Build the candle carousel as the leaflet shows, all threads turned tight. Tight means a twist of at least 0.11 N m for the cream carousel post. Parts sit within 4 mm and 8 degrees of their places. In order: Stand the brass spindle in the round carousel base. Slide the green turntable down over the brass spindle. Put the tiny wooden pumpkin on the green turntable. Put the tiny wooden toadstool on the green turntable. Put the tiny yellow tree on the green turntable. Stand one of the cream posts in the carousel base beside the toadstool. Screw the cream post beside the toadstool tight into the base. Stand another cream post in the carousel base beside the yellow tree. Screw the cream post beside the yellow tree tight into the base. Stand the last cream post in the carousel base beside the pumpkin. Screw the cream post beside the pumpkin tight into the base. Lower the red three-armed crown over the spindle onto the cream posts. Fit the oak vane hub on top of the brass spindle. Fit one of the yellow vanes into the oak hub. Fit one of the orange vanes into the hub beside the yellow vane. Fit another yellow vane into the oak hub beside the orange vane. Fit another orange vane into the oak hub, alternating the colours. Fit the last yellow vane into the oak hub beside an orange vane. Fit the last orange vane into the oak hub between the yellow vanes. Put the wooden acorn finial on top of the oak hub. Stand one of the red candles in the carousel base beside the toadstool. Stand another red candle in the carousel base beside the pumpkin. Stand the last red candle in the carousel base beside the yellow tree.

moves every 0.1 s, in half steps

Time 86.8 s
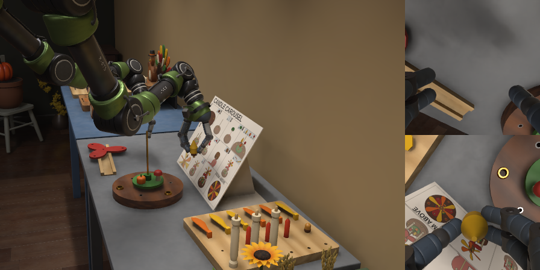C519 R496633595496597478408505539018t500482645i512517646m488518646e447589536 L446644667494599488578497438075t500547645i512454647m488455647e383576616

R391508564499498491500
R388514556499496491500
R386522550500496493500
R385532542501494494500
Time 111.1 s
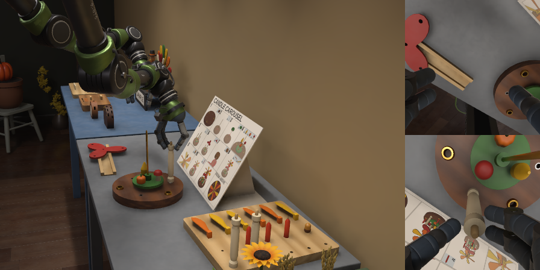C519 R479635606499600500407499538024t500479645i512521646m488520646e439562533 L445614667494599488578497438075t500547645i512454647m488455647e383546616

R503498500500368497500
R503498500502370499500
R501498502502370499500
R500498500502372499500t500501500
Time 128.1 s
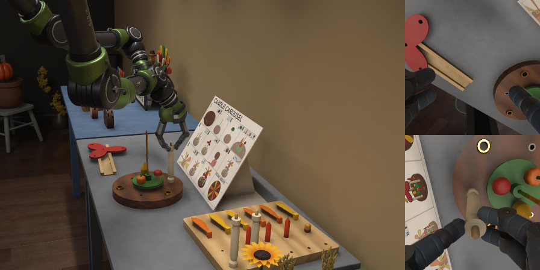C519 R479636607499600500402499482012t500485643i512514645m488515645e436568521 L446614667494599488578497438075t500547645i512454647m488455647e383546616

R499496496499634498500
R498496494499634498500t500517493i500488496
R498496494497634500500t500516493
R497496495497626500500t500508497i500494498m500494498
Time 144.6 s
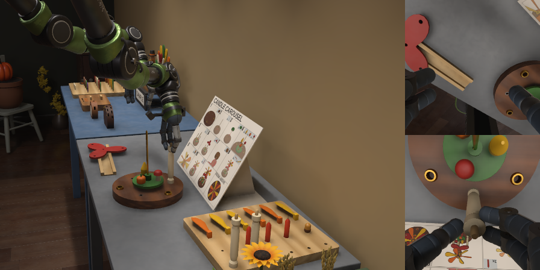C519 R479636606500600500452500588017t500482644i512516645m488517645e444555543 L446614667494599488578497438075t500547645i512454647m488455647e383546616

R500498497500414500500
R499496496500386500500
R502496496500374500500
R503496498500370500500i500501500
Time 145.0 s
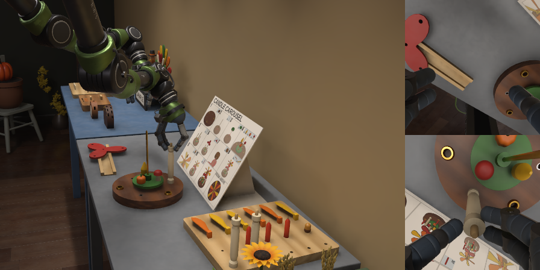C519 R479636606499600500407499538018t500482644i512517645m488518645e439562533 L445614667494599488578497438075t500547645i512454647m488455647e383546616

R502498499500368500500
R500498500502368499500
R500500500502368499500t500499500
R499500498502372499500t500497501i500503501m500502501
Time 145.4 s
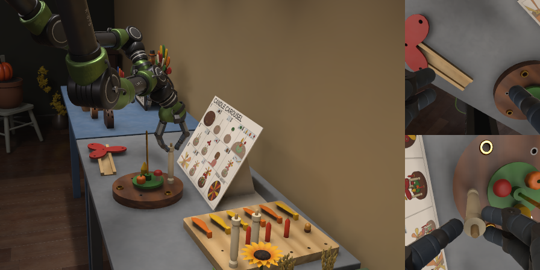C519 R479636607499600499409499458019t500481644i512518645m488518645e436568520 L446614667494599488578497438075t500547645i512454647m488455647e383546616

R499500498502384499500t500501500i500499500m500499500
R499500498503404498500t500499501i500501501m500500501
R499498498504438499500t500505499i500496499m500496499
R500500497502470499500t500512496i500491497m500490497
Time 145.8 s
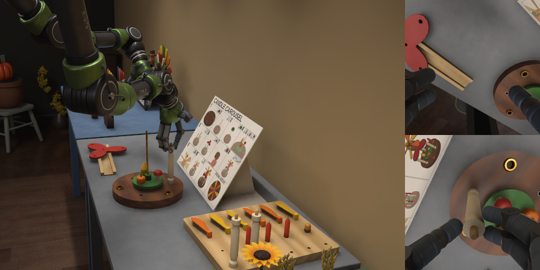C519 R479636607500600500443500418017t500482644i512517645m488517646e436570513 L446614667494599488578497438075t500547645i512454647m488455647e383546616

R499498498t500502500i500499500m500498500
Rt500496502i500503502m500503502
Rt500495502i500504502
Rt500496502i500503502m500503501
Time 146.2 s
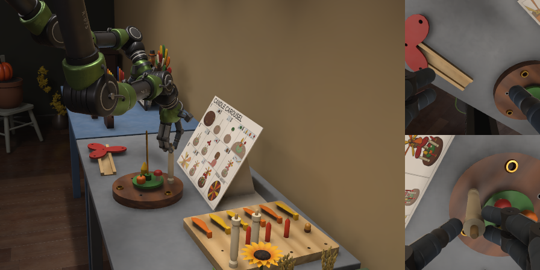C519 R479636607501600500445500416021t500480646i512518647m488518647e436570513 L446614667494599488578497438075t500547645i512454647m488455647e383546616

Rt500499500i500501500m500501500
Rt500506500i500495500m500494500
Ri500494500
hold
Rt500500499i500494499m500499499
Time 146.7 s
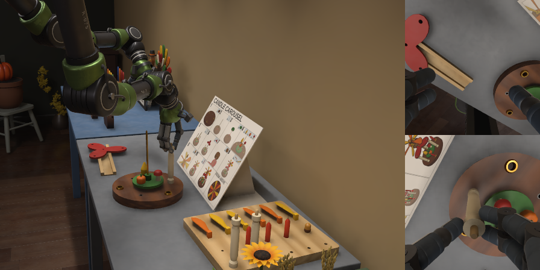C519 R479636607501600500445500416015t500483646i512515647m488515648e436570513 L446614667494599488578497438075t500547645i512454647m488455647e383546616

Rt500508496i500494497m500493497
Rt500516493i500489495m500487495
Rt500520491i500488494m500485494
Rt500515494i500490496m500488496
R499498498501508502500t500515494
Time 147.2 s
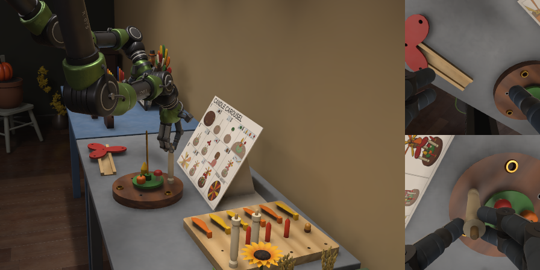C519 R479637607500600500445500417012t500485645i512513646m488514647e436570513 L446614667494599488578497438075t500547645i512454647m488455647e383546616

R498498497501524502500m500488495
R498498497500536500500m500487495
R498498497500542500500t500516494i500489496
R498498497500544500500t500518492i500488495m500486494
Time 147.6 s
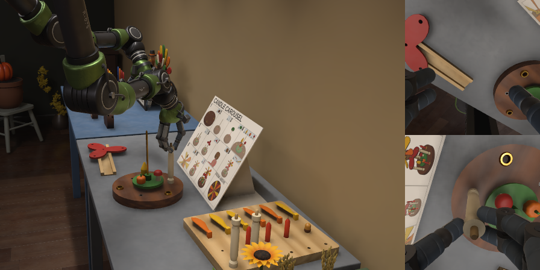C519 R479637607500600500428500430012t500485645i512513646m488514647e436570514 L446614667494599488578497438075t500547645i512454647m488455647e383546616

R498498497500546500500t500520491i500486494m500484493
R498498497500546500500
R498498497500546500500
R498496497500544500500
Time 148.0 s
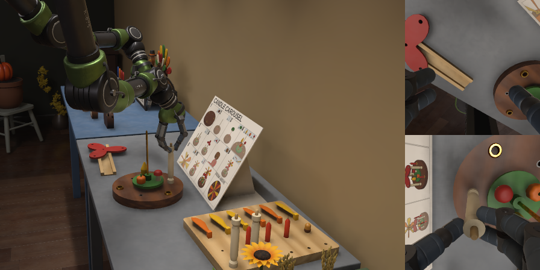C519 R479637607500600500412500453011t500485645i512513646m488514647e436569516 L446614667494599488578497438075t500547645i512454647m488455647e383546616

R499496498500544500500
R499498498500540500500
R498496497500530500500
R498498497500494500500
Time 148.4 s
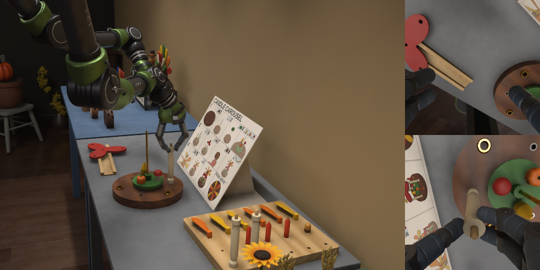C519 R479637607500600500404500472011t500485645i512513646m488513646e436568520 L446614667494599488578497438075t500547645i512454647m488455647e383546616

hold
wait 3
Rt500514494i500490496m500489496
Rt500504499i500497499m500497499
Rt500499500i500501500m500501500
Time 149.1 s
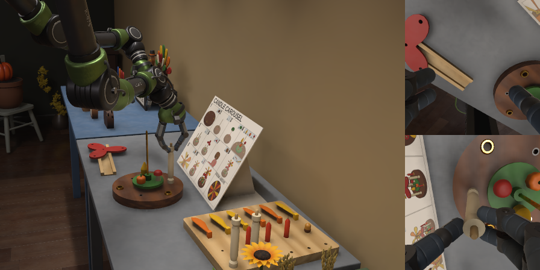C519 R479637607499600500406500465012t500484645i512513646m488513647e436569519 L446614667494599488578497438075t500547645i512454647m488455647e383546616

Rt500498500i500502500m500502500
Rt500497500i500503500m500503500
Rt500496500i500505500m500505500
Rt500493500i500508500m500508500
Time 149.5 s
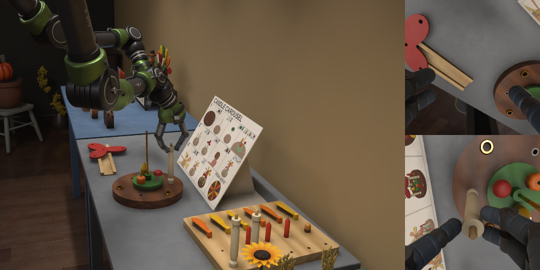C519 R479637607499600500406499465020t500480645i512517646m488517647e436569519 L446614667494599488578497438075t500547645i512454647m488455647e383546616

hold
Rt500497500
hold
R502494499
R500478497
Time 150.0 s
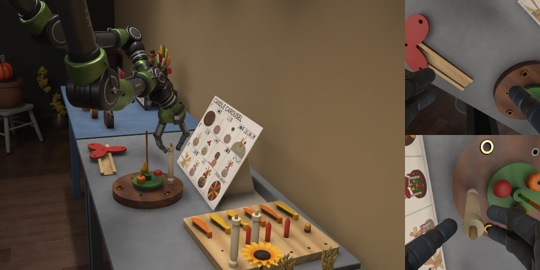C519 R479637607499600500406499465030t500475645i512523646m488523647e436569519 L446614667494599488578497438075t500547645i512454647m488455647e383546616

R500462497t500498500i500502500m500502500
R500454490500502500500
R502456479501506502500
R512468450500518503500
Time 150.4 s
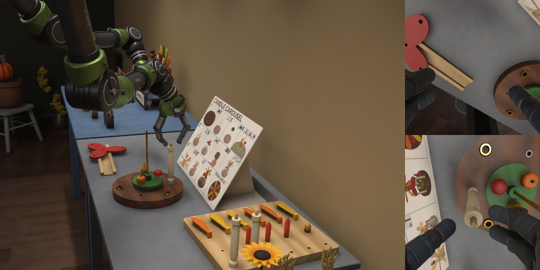C519 R479630605499600500406500466034t500474646i512525646m488525647e435569517 L446614667494599488578497438075t500547645i512454647m488455647e383546616

R523480425498528504500
R538488405498536504500
R549494395498538504500
R555496391498538501500
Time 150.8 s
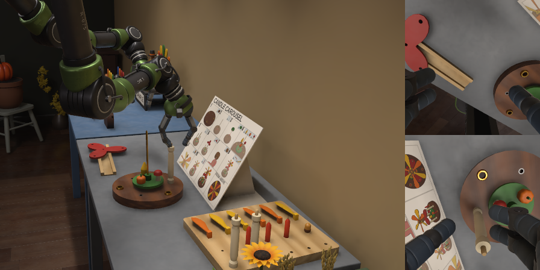C519 R485627591497600500401497486034t500474646i512525646m488525647e435571508 L446614667494599488578497438075t500547645i512454647m488455647e383546616

R561498391497538500500
R562496393496538498500
R563496395496538498500
R563498395496538498500
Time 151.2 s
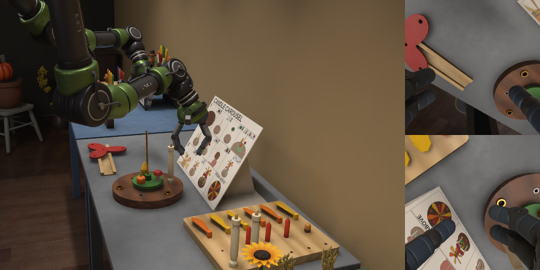C519 R496626571497600499400497509034t500474646i512525646m488525647e433573500 L446614667494599488578497438075t500547645i512454647m488455647e383546616

R561498396496538498500
R560498394496538498500
R560496394496536498500
R559496393496536498500
